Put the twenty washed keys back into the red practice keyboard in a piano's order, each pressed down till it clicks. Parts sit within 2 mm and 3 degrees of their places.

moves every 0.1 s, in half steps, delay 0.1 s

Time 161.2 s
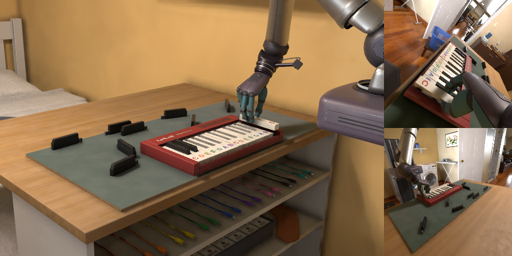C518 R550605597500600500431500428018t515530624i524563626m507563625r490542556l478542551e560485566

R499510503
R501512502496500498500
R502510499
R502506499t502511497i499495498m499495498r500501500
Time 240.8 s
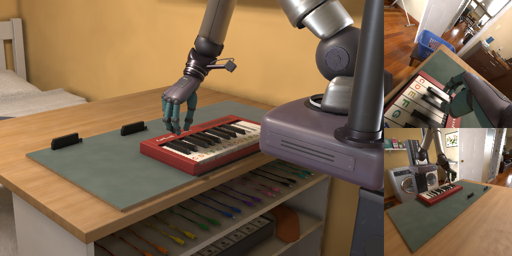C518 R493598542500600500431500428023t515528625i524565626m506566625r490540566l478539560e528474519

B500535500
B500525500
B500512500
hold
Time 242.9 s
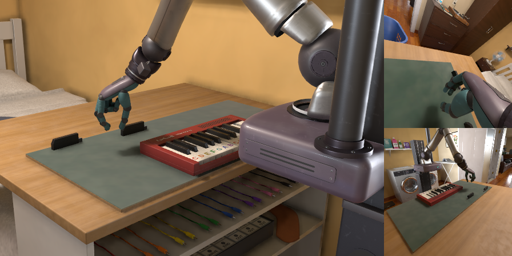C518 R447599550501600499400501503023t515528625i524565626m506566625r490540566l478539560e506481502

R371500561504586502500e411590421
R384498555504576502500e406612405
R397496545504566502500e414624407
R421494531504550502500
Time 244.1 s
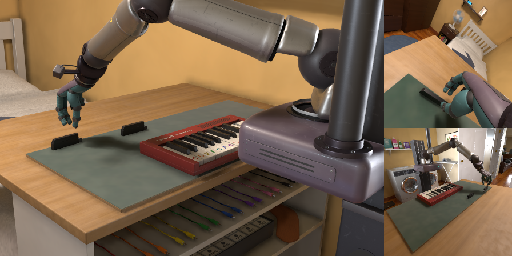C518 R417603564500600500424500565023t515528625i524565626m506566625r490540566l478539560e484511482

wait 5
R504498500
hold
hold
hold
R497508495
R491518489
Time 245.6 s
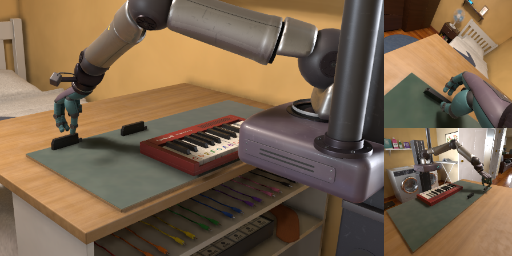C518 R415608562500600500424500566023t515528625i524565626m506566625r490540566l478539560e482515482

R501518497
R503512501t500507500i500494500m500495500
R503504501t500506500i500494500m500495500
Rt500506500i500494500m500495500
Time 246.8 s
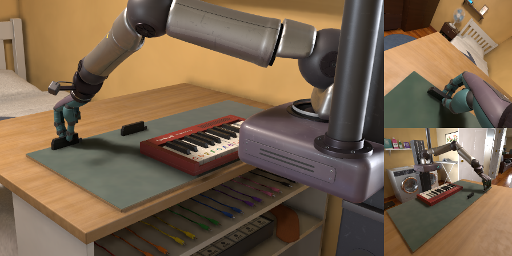C518 R414612561500600500425500566006t515537625i524558626m507558625r490540563l479540557e482518482

R503492501i498492497r500500497l500500498
R503480501
R504456500r500501497l500501498
R507426500500498500500
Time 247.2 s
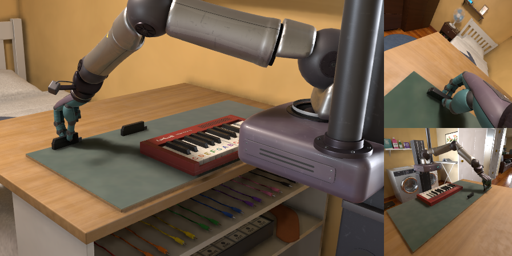C518 R414612561500600500425500566006t514537625i524557626m507558625r490540560l479540554e482517482

R520414502500494500500
R539422507500486500500t502515495r500501498l500501498
R572450515500476500500
R606474525500464500500e556400574
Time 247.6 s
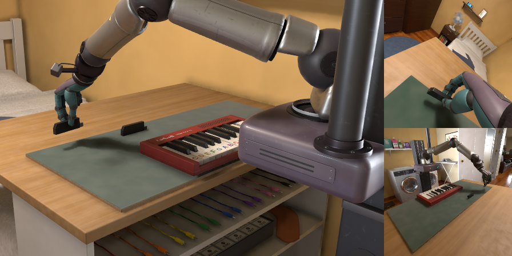C518 R417600562500600500423500564006t514537625i524557626m507558625r490541558l478541552e484508480

R634488529500454500500r500501499
R651494531500446500500
R658496531500442500500
R661498532500442500500
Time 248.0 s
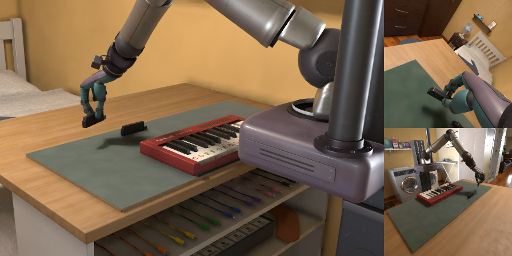C518 R437596566500600500410500544006t514537625i524557626m507558625r490542556l478542551e495492494

R665498534498442501500
R665500534498440501500
R668500535497440499500
R668500535499440498500
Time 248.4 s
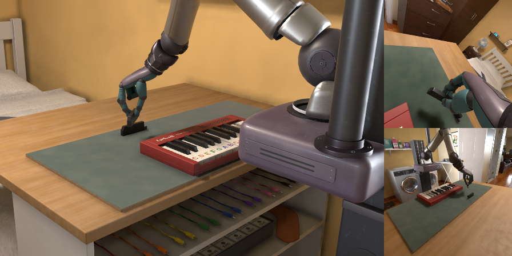C518 R463596572499600501401499512006t514537625i524557626m507558625r490542556l478542551e506485508

R668500535499442498500
R668500535499442498500
R669500534499442498500
R670502536499440498500
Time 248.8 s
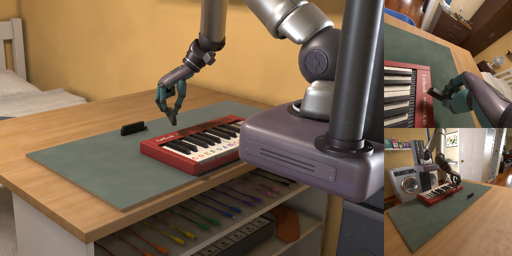C518 R491596578499600501402500478006t514537625i524557626m507558625r490542556l478542551e515486521

R667502533497442499500
R661502532497444499500
R647502528499450498500
R627502525499456498500t503514495m499493497r500501500
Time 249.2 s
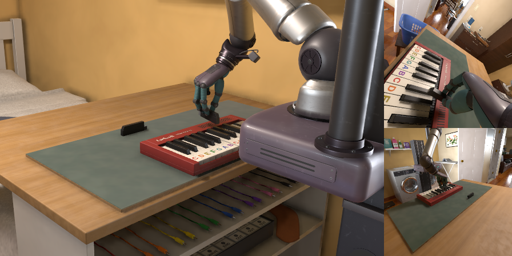C518 R518596584499600501415499447006t514537625i524557626m507558625r490542556l478542551e524491534

R597508519499466498500
R567518514499476498500
R539526507499486498500
R520530502
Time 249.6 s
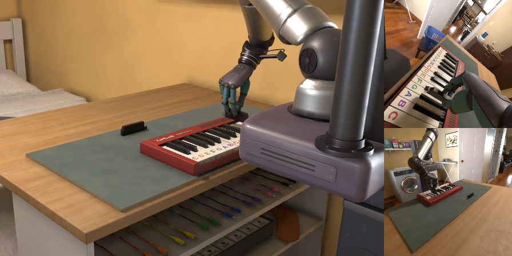C518 R536598587499600500429499430006t515537625i524557626m506558625r490543556l478542551e531497541

R509526499
R503518498
R502510499
hold
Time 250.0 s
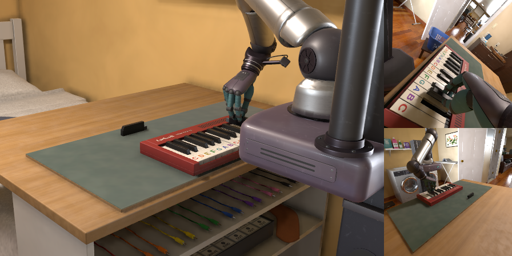C518 R538602588500600500431499428006t515537625i524557626m506558625r490543556l478542551e532500543

hold
hold
R499498498
hold
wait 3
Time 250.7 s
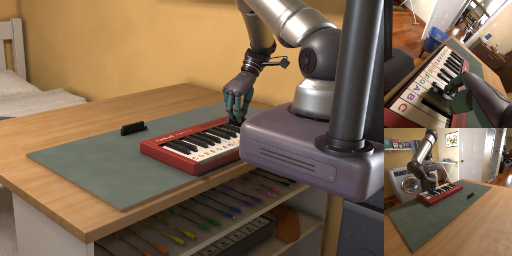C518 R538603588500600500431500428006t515537625i524557626m506558625r490543556l478542551e532501544

R500498496
hold
hold
R499500498
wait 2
R499498498500502504500
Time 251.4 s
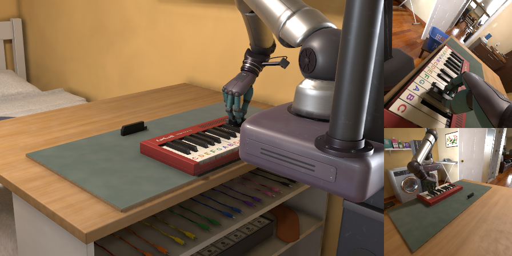C518 R538603588500600500431500428006t515537625i524557626m506558625r490543556l478542551e531501543

R497498499501506509500
R499498498503506512500
R501500497507504512500
R502502496509502511500
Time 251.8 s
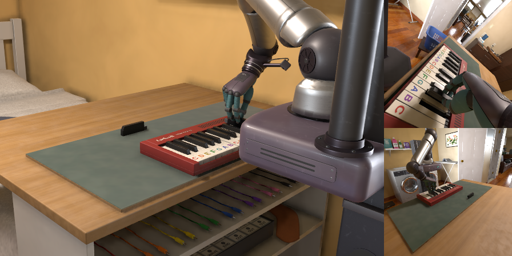C518 R537603588495600501429497430006t515537625i524557626m506558625r490543556l478542551e533500544

R502504496509500511500
R504506495
R504508495
R504510495
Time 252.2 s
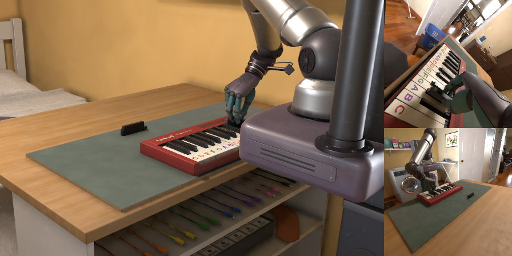C518 R538604588490599505429496430006t515537625i524557626m506558625r490543556l478542551e534499544

R504512495
R502514499498500497500
R498514501494500494500
R497512502492500491500
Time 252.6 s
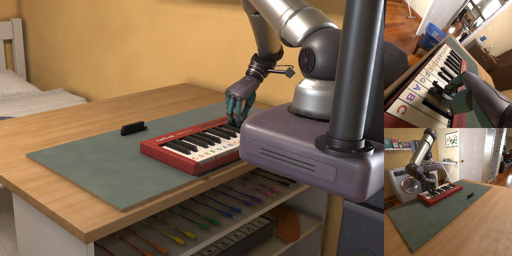C518 R538606587490599504429496430006t515537625i524557626m506558625r490543556l478542551e535500545

R497508502491500489500t501511497i499495499m500495498
R498504501t500504499i500498499m500498499
Rt500499500i500501500m500501500
Rt500497500i500503500m500504501
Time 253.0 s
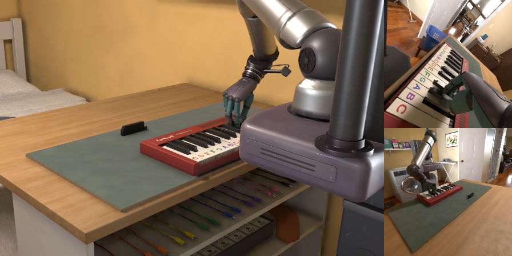C518 R538607588495600500429496430007t515536625i524558626m506558625r490543556l478542551e533503545

Rt500496500i500505500m500506501
Rt500495499i500505499m500508500r500498503l501498502
Ri500503500m500509501r500497504l501498505
R498502497t500499499m500509501r500499505l500499504
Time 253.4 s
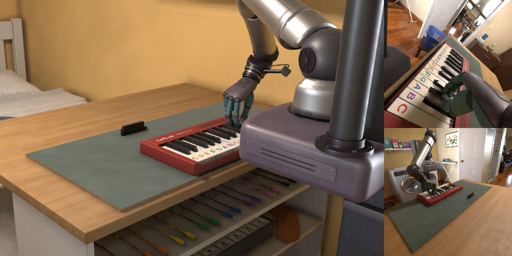C518 R538608588495600500429496430015t515531625i524561625m506560623r490542558l478540552e533503546

Rm500509503r500499503l500499503
Ri500502500m500509503r500500502l500500502
Rm500510503r500500502
Rm500511504r500500502l500500502
Ri500502500r500500502
Rm501512504r500500502l500500502
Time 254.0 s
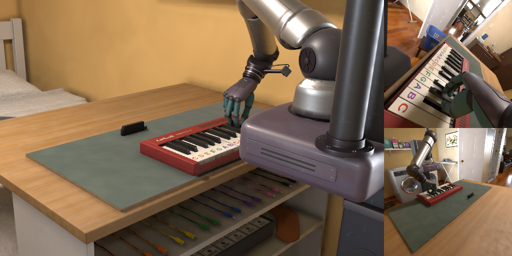C518 R538608588495600500429497430017t515530624i524563625m506562623r490541563l478539558e533504546

Rm501512504r500500502
R495494496i500502501l501500501
R497482495m501513505r500500501
R497474495499498498500t500504500i500496500m500500502
R498476497500498496500i500494500m500496501
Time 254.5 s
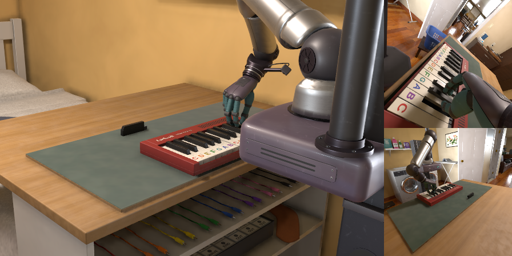C518 R538606588496600500429497430020t515530624i524564626m507566626r490541565l479539559e533503545

R502482499500496496500i500494500m500492499
R504490502500496493500t500503501i500495500m500492499
R504498502501496495500t500503501i500494500m500493499
R503506501500496496500t500504500i500494499m500493499
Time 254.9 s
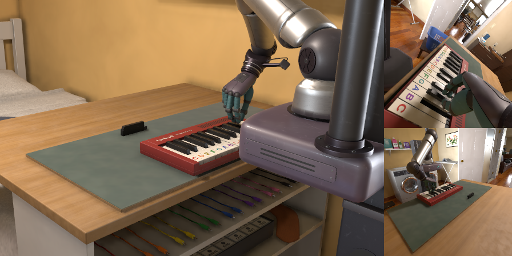C518 R538604588499600499430499428008t515535625i524557626m507558626r490541566l479539559e532501544

R502514499t500506500i500494500m500494500
R501520497t500506500m500495500
R500526496t500505500
R499530494t501505499i499498499m500497499
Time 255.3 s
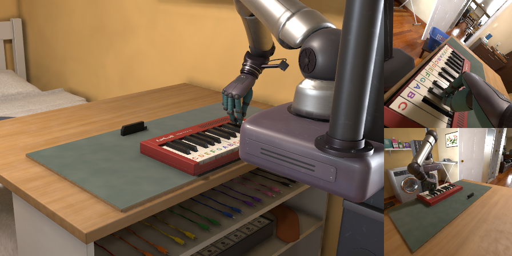C518 R538605588500600499431499427000t515540625i524550626m507551625r490541566l479539559e532503545

R500532496r500500499l500500499
R499532498t501504498
Rt501508497i500499499m500499499
Rt502513495i500497499m499497498r500500497l500500498
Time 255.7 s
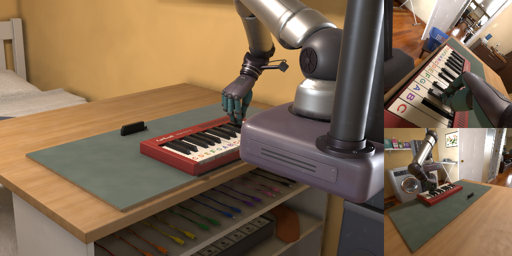C518 R538606588500600499431499427000t514539625i523548624m506548624r490541565l479539558e531503545

Rt502516494m499496498l501500497
Rt502515495i499497499r500500497
R504528502502500499500r500500497l501501498
R504518502l500500498
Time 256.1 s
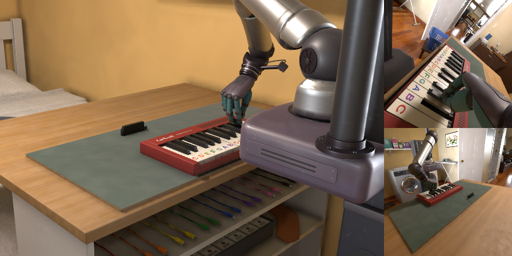C518 R537606587500600499431499427000t514541624i523546624m506549624r491540562l479539556e531504545

R502502503i499498499l500500498
R497478502502504499500t502507497i500502500m500501499r499500500l501500500
R485458502502510499500t501495499i501510501m501510500r499500503l500500503
R459454501501524502500t501487500i502514501m501515501r500500504
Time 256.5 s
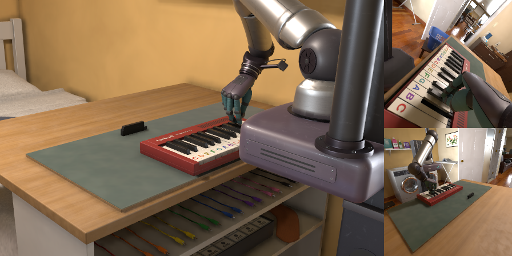C518 R537605588500600499430500428000t515542624i524550625m506551624r490540560l479540554e531503544

R429466503501542502500t500486501i500513501m500514502r500499503
R393484508500564500500t500490501i499509500m500508501r500500502l500500502
R363494512500580500500r500500502
R344498512500590500500i500502500r500500502l500500502
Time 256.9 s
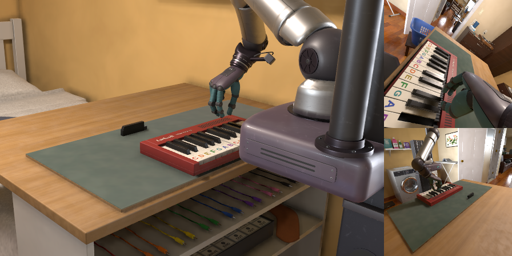C518 R524599590500600499414500449021t515529624i524564625m506565626r490540564l479540558e528497540

R335498512503596501500r500500502
R332498512503598501500
R331496513503598501500
R333498513501598502500
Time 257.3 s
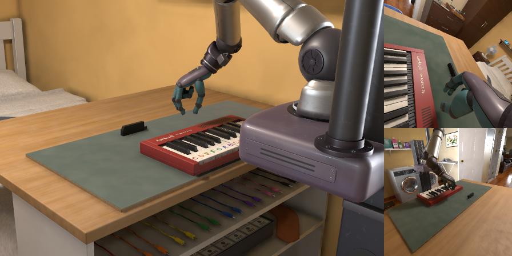C518 R497599592501600499400501501022t515528624i524565626m506565625r490540566l478540559e518493530

R336498514501596502500
R351498512503588501500
R371500510503576501500
R406506507503556501500
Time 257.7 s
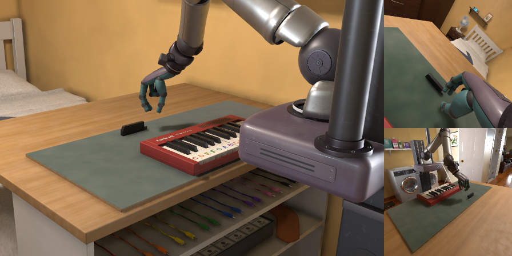C518 R470600594501600499415501552022t515528624i524565626m506565625r490540566l478540559e505493516

R439514506503536501500
R470520504503520501500
R487522501
R498516501
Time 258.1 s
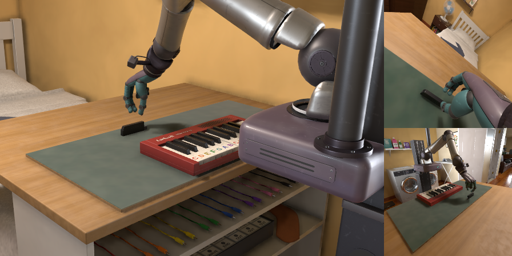C518 R460602595500600499428501569022t515528624i524565626m506565625r490540566l478540559e497498509

R502510499
hold
R502502499
hold
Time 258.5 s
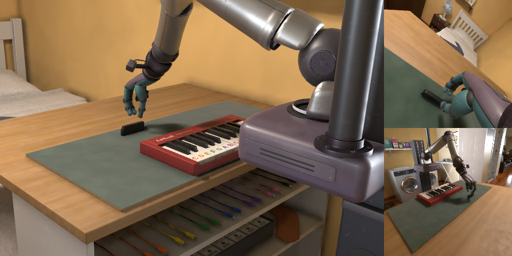C518 R459604595500600500428500570022t515528624i524565626m506565625r490540566l478540559e497500509

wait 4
R504500500
R505500501
hold
hold
hold
